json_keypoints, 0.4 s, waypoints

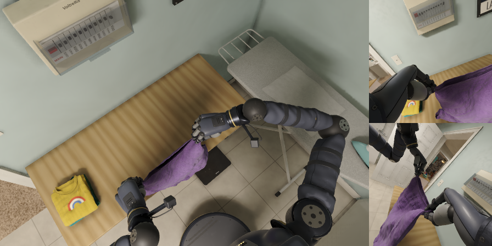R 472 -143 432, 18 39 -90, 39 81 44, 0, tips 17 37 125, 22 50 126, 8 50 127, -13 46 122, -27 49 110. L 473 106 432, 26 -29 -92, -96 -11 -24, 0, tips 16 -46 123, 23 -52 126, 7 -46 125, -13 -47 122, -28 -49 109. Base. Camera 282 70 1266, 30 -24 -92, -62 -78 0
{"right": {"points": [450.2, -190.2, 539.8, 468.5, -151.1, 427.4, 476.2, -134.8, 436.1], "thumb": [16.6, 37.3, 125.1], "index": [22.3, 49.7, 125.5], "middle": [8.4, 49.7, 126.9], "ring": [-12.8, 46.5, 122.0], "little": [-27.1, 49.3, 109.6]}, "left": {"points": [441.8, 140.0, 542.4, 463.8, 104.5, 429.5, 483.1, 106.7, 434.3], "thumb": [16.1, -46.1, 123.3], "index": [22.9, -52.3, 126.1], "middle": [6.7, -45.8, 125.2], "ring": [-12.9, -46.7, 121.7], "little": [-27.8, -49.0, 109.5]}, "base": [0.0, 0.0, 0.000]}

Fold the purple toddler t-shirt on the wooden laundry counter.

{"right": {"points": [453.7, -209.3, 483.6, 469.9, -173.4, 369.8, 477.5, -156.8, 377.9], "thumb": [19.2, 73.2, 107.1], "index": [18.2, 29.5, 115.7], "middle": [4.7, 37.5, 120.0], "ring": [-12.7, 47.3, 122.0], "little": [-27.5, 49.7, 109.6]}, "left": {"points": [450.8, 115.9, 487.9, 464.8, 83.7, 372.7, 484.3, 86.1, 376.2], "thumb": [19.2, -76.3, 106.2], "index": [18.9, -32.4, 116.9], "middle": [4.9, -37.6, 120.3], "little": [-27.8, -49.3, 109.4]}, "base": [0.1, 0.0, 0.000]}
